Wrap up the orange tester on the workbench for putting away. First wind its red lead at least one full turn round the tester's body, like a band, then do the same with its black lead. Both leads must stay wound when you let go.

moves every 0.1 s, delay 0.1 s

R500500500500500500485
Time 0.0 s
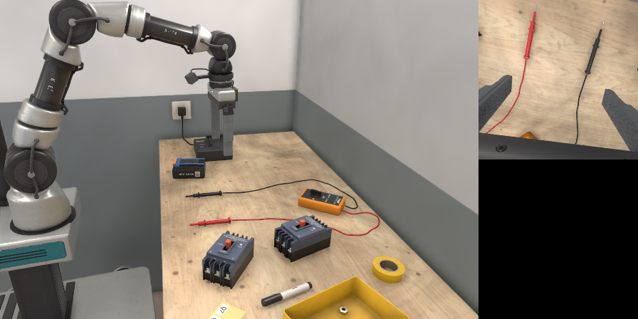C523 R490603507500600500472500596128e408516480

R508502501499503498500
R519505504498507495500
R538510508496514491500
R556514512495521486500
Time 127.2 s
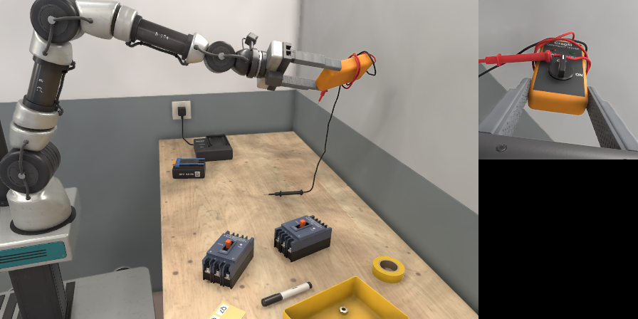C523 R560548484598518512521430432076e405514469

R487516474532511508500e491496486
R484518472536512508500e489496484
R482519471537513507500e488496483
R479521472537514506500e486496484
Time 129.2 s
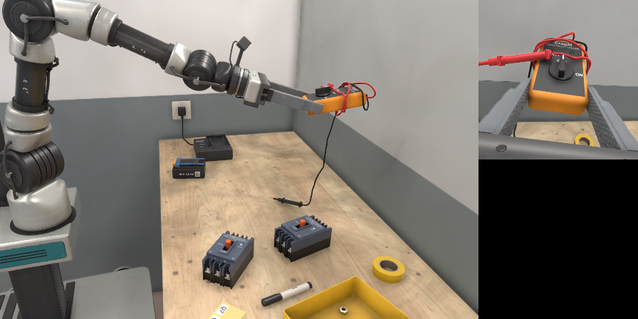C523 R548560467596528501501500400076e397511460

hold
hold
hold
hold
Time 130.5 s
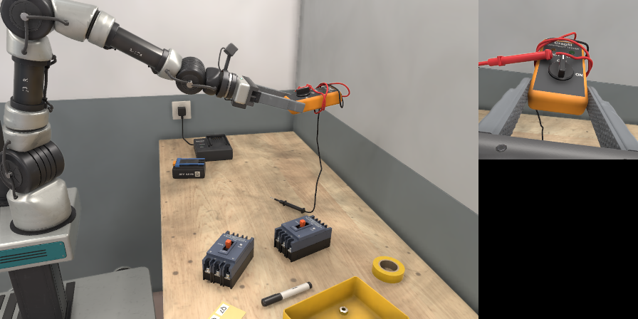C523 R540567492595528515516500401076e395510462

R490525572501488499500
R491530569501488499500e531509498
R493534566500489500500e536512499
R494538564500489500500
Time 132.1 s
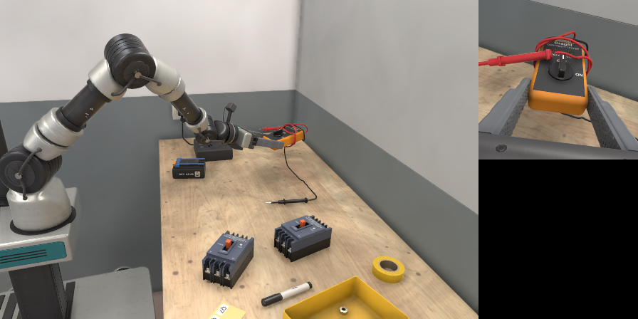C523 R534621561581533548551500414076e441538473

R499556530496496506500
R499547525496497506500
R498539521496497506500
R498530517497498505500
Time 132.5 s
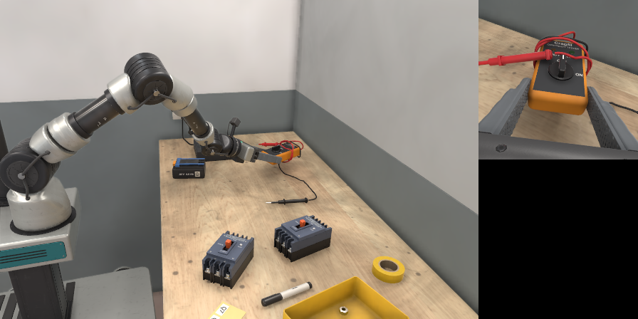C523 R534639570577540550555500416076e448549480

R498524513497498505500
R499516509
hold
hold
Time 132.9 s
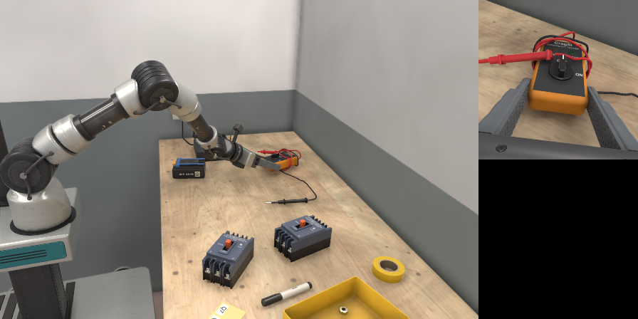C523 R534648575573546550557500418076e450554485

hold
hold
hold
hold
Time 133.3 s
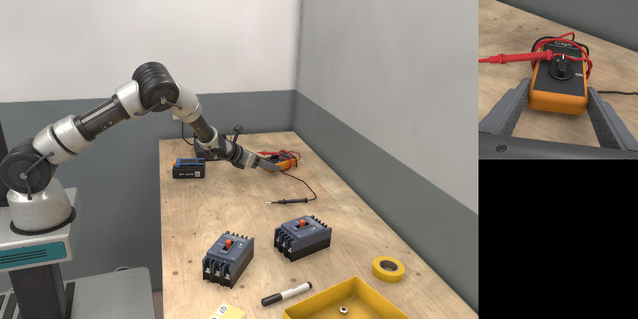C523 R534649576573547550557500418076e450555485

R500499500500500500522
hold
R500500500
hold
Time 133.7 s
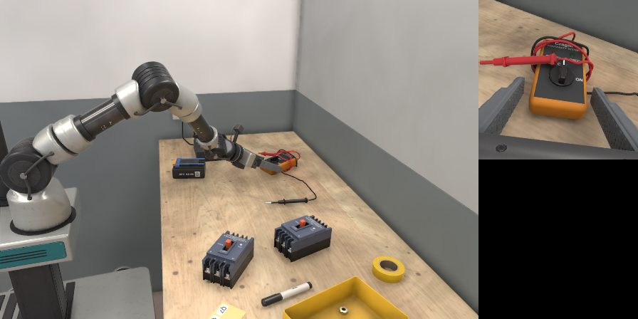C523 R534649576573547550557500418098e450554485

R499500499
R492495495
R483489488
R470480478499499500500
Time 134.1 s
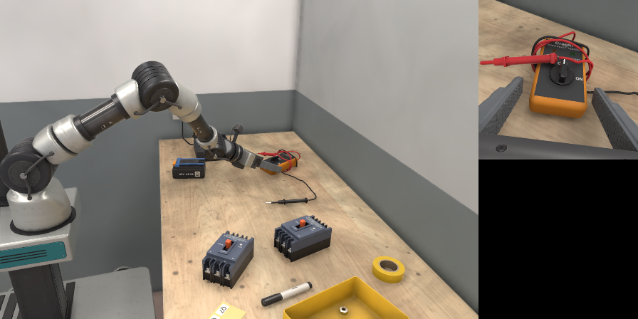C523 R533648575573547550557500418098e450554485

R461472468495498499500
R468468460482491494500e460444488
R481468454467483489500
R497470452455476486500
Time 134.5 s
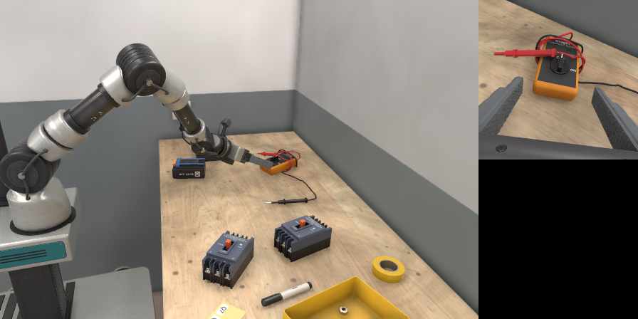C523 R523640566572549549560491421098e443543480

R508472452448471485500
R513473453446468485500
R515473453446465486500
R516474453447463488500
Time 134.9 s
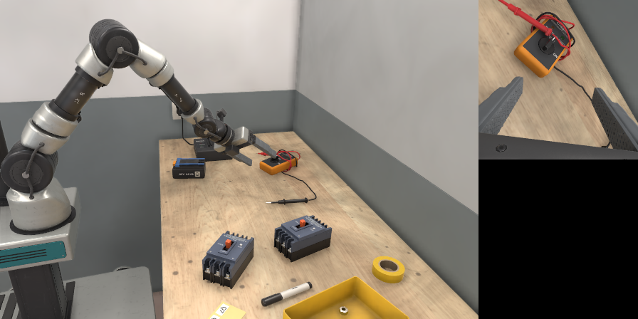C523 R525632552567562541574447459098e428528483

R516476453448461490500
R518485454449458492500
R520496455451456495500
R522506456453454498500
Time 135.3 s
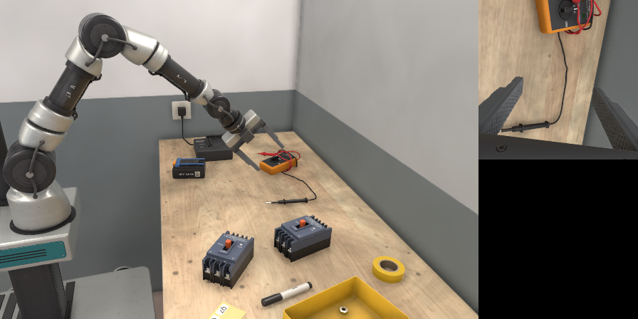C523 R529625538559575530571434525098e421524486

R524512456455452501500e534520479
R524514456457450503500e539526478
R524514457459449505500
R522514459463449506500
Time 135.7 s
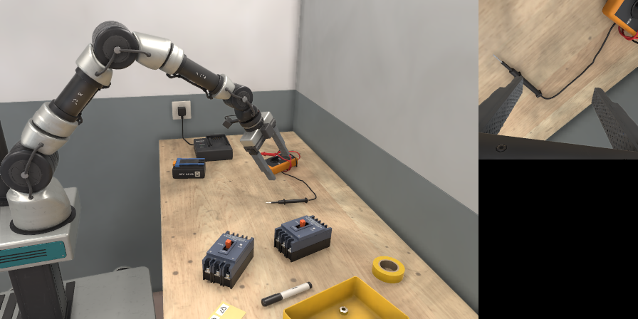C523 R536629525546587518542460582098e429529480

R520513462468452507500
R517510468475460507500
R513508476482470506500
R507505486489481504500
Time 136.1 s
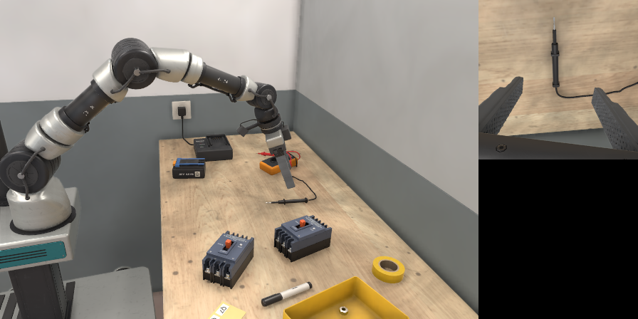C523 R543632514534594507498493600098e441538476

hold
hold
hold
hold
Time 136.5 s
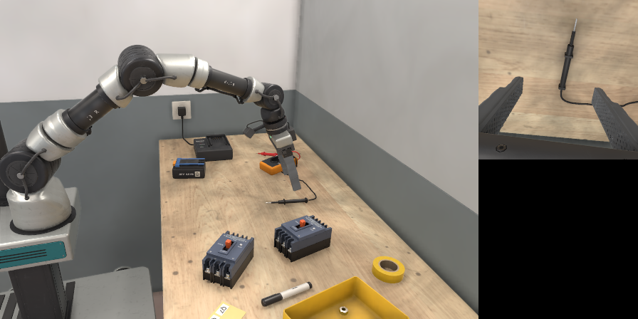C523 R544633511530595504486500599098e444542475

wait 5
R504510502500500500460
R509519505500500500460
R513530507500500500460
R515535508500500500460
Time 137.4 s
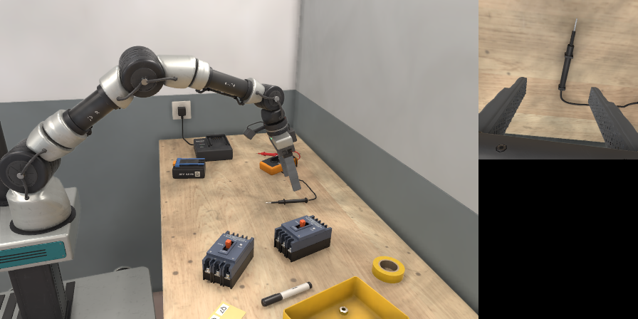C523 R545635512530595504486500599078e445544476

R516537508500501500478
R516538508
R515534508
R512529506
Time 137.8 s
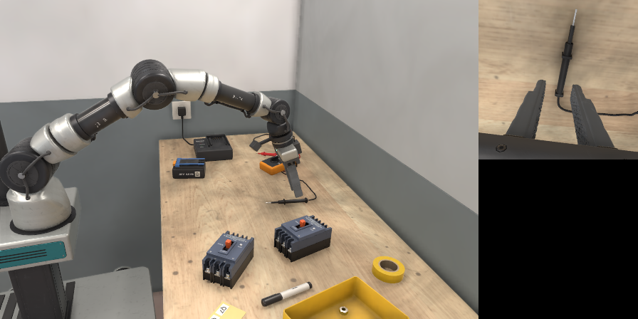C523 R549646514530595504487500599036e450553479

R508519504
hold
hold
hold
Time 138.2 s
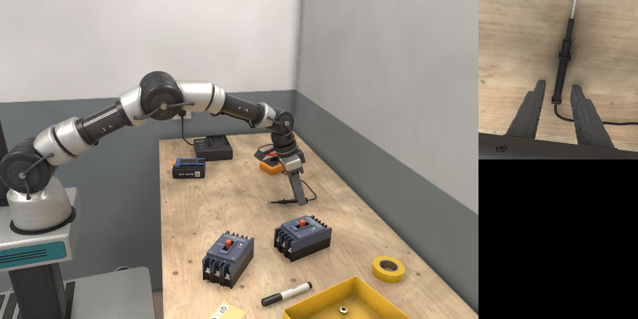C523 R552653516530595504487500599036e453559481

hold
R500500500500500500464
hold
hold
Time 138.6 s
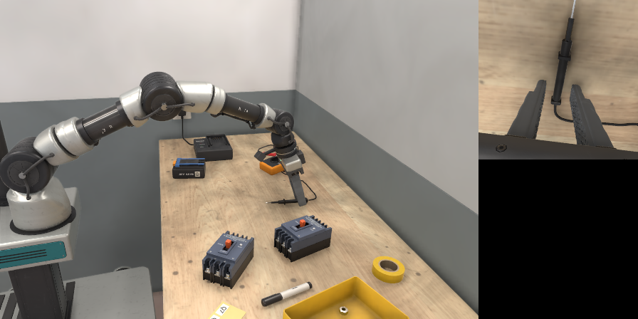C523 R552654516530595504487500599024e454559481

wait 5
R500498500
R498489500
R496477502500500499500
R499464511501497496500
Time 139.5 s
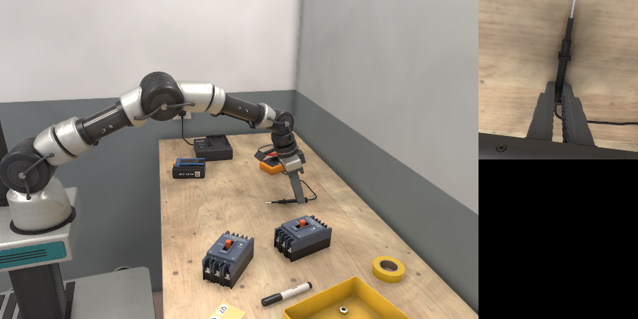C523 R552653516530595504487500599011e453559481

R504454522501495493500
R510451535502492489500
R513450544503491487500
R512452550503491486500
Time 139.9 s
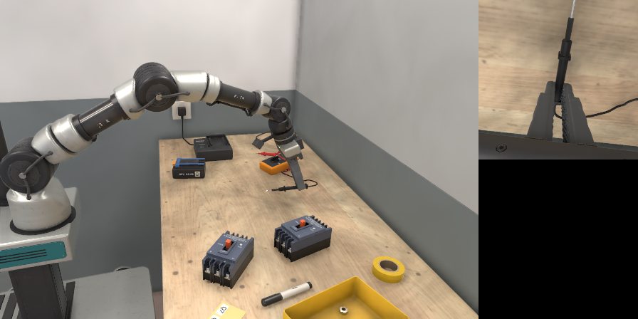C523 R553641521536593506483500599011e450553482

R510452553504492486500
R507452554504492487500
R504452554504493488500e489490515
R500455556503493488500e489492516
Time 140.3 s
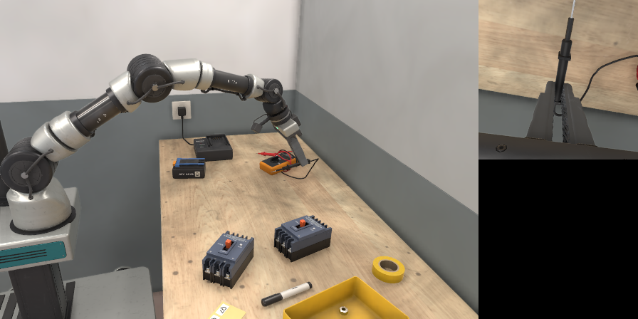C523 R556627536548587513474500597011e446549486

R495460558503493489500e489493518
R489466561503492491500
R484472562503492492500
R480478563503491494500
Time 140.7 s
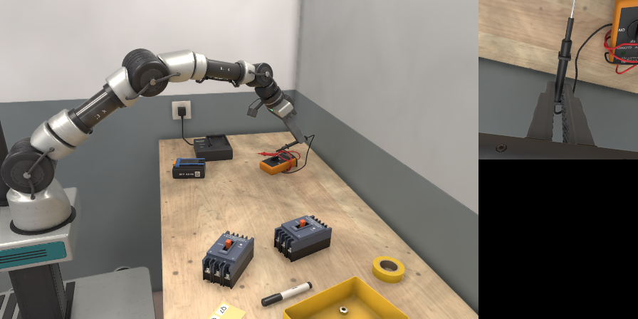C523 R556614554556580520467500594011e443546492

R476483564502491495500
R474490564502492496500
R471498563501492497500
R468509560500493499500
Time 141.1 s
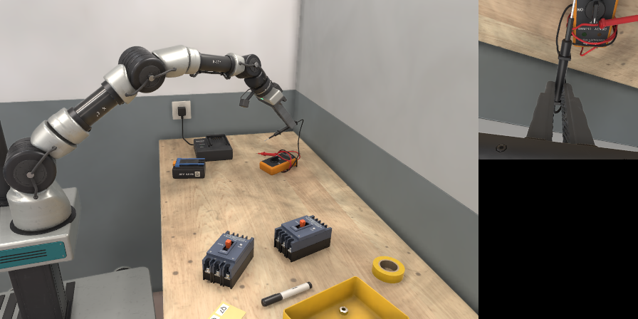C523 R549608573558577527458500591011e439546499

R466519556500494501500
R465526552499494503500
R467529547499495503500
R472527538498496503500
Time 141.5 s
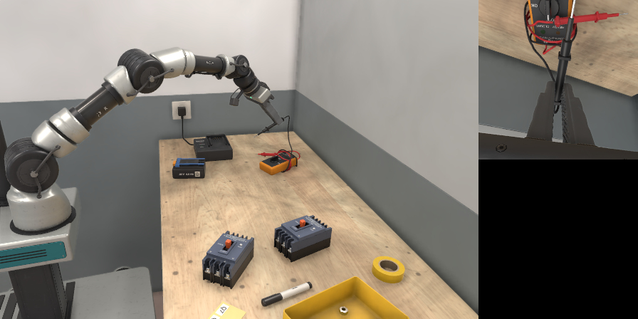C523 R539612591557577531452500588011e436549507

R479521529499497502500
R487513518
hold
R497503504500499501500
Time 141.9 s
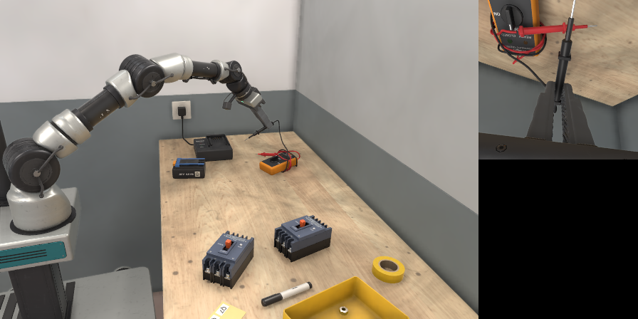C523 R532619601553578532449500586011e435553514

R499501501
hold
hold
R491506500499501501500
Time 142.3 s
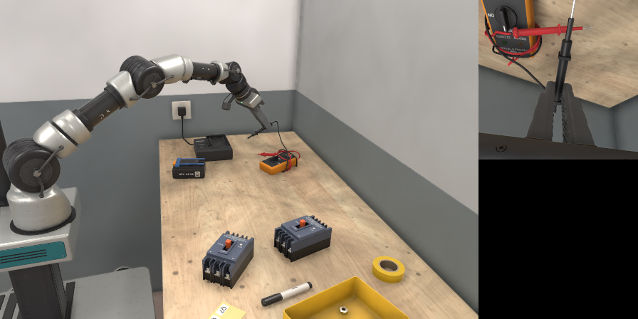C523 R531620602553579532448500586011e435554514

R482514500498502503500
R471522500497502505500
R464528500496503506500
R460532498496504508500
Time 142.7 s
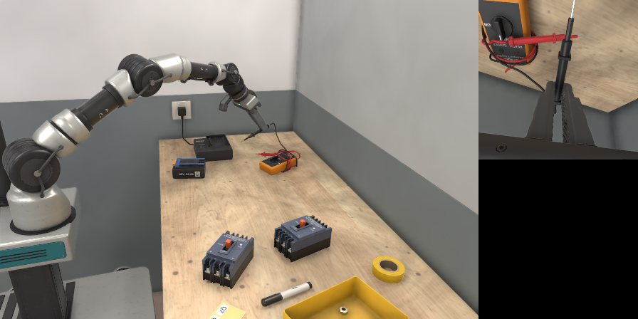C523 R527623602551580530450500586011e434553515

R459535496495504509500
R461538490494506511500
R464540485494507512500
R468540480493508514500
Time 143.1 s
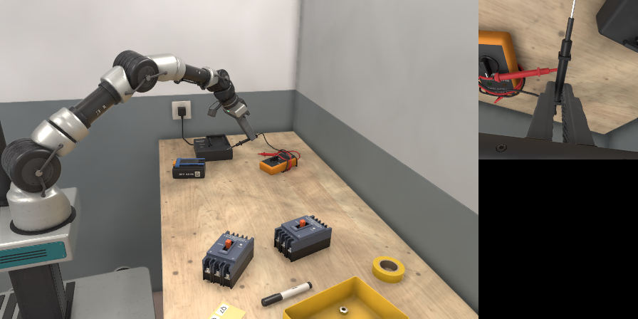C523 R517631601546585525453500588011e431550516

R473540478493508514500
R480536480494507512500
R486532485496505510500e510513500
R492527489497504507500e510513500
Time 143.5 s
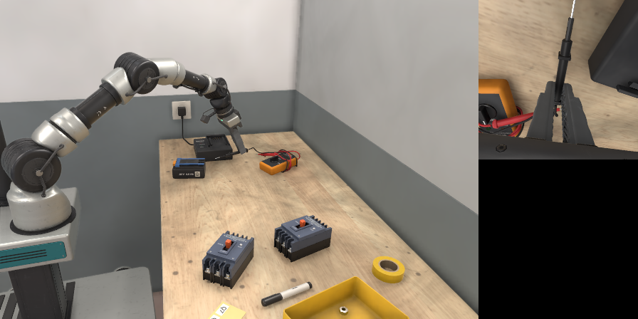C523 R506645595535593515461500592011e431552518

R496523493498503505500
R498516496
hold
hold
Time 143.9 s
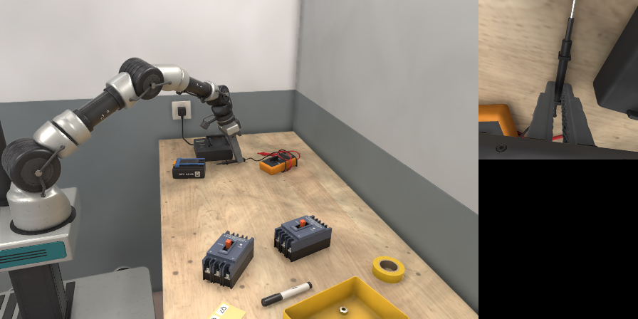C523 R504652592529595511464500593011e434556518

hold
hold
R500500500500500500519
hold
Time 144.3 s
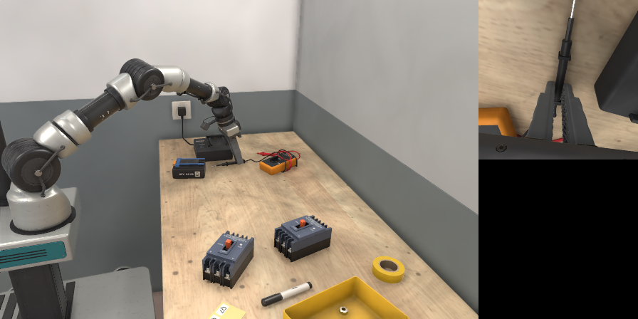C523 R504653592529595511465500594011e434557518

hold
hold
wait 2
R500499500
R498493499
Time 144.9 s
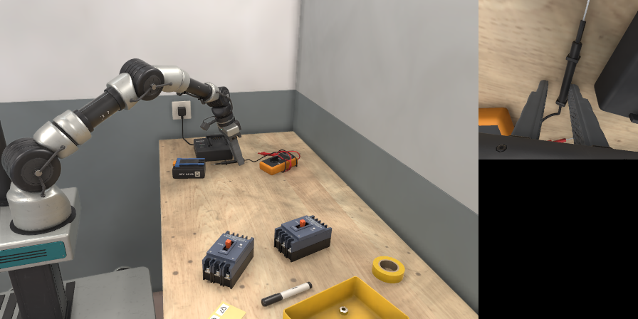C523 R504653592529595511465500594030e434557518

R496484499
R493471498
R491460497
R490450496
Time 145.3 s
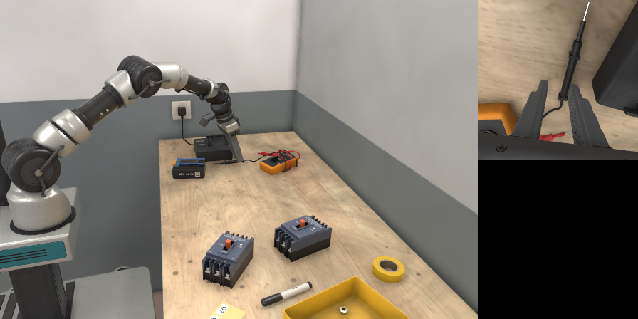C523 R503648592529595511465500594030e433554517

R490446496
R491449496
R493456497
R495470498
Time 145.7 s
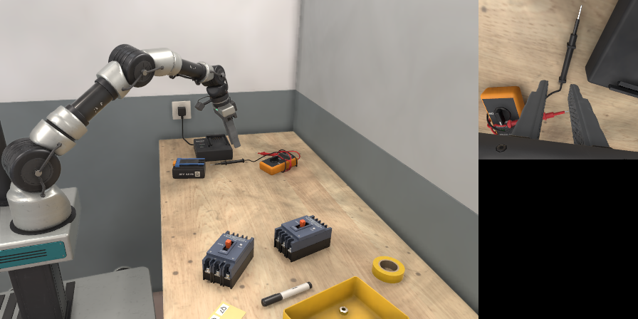C523 R500632591529595511465500594030e429546514

hold
hold
R500498500
hold
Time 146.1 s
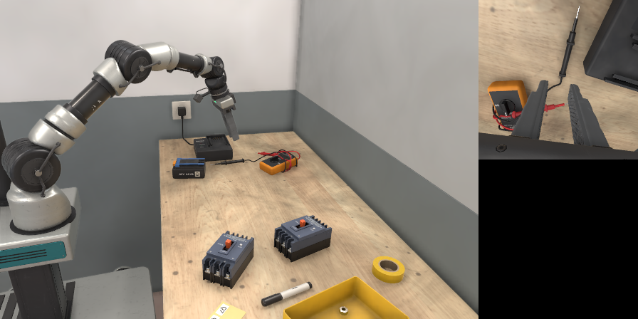C523 R499627590529595511465500594030e427543513

hold
R502492490499498502540
R503483478498496504540
R505471463497494507540
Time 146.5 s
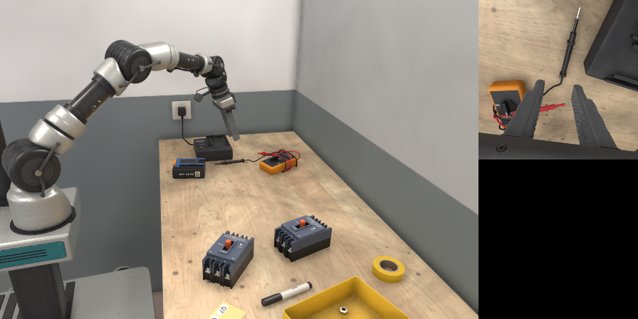C523 R499626589528595511464500593050e428543512

R506464453496492509540
R506462450495492510540
R506464452496492509536
R504471461496493508500
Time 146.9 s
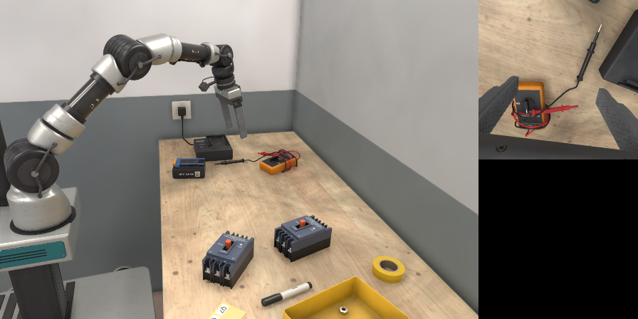C523 R501615576519598509457500590120e429539505

R503478471497495506500
R502487483
R501493492
hold
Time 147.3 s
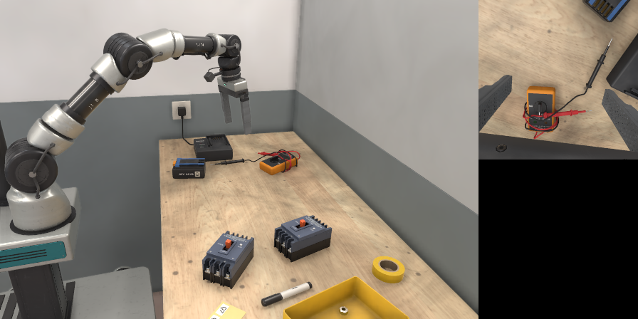C523 R502609567513599507452500588128e431538500

hold
hold
hold
hold
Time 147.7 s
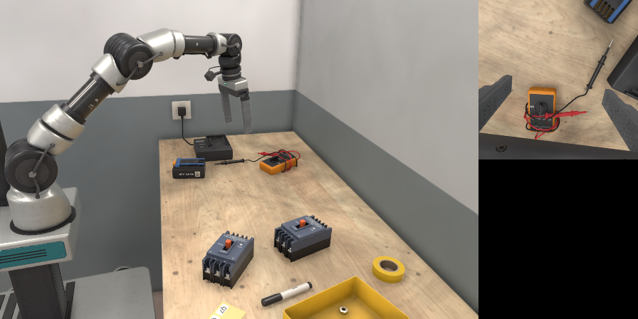C523 R502608566512599506452500588128e431538500

hold
hold
hold
hold
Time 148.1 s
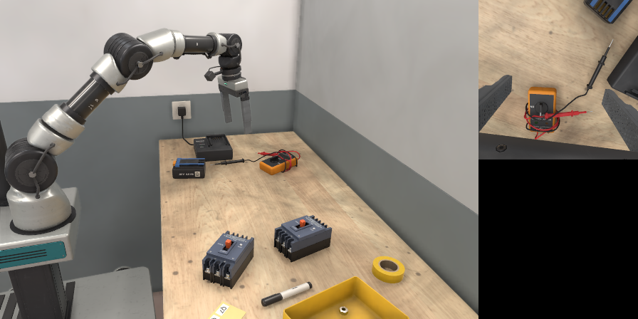C523 R502608566512599506452500588128e431538500

done
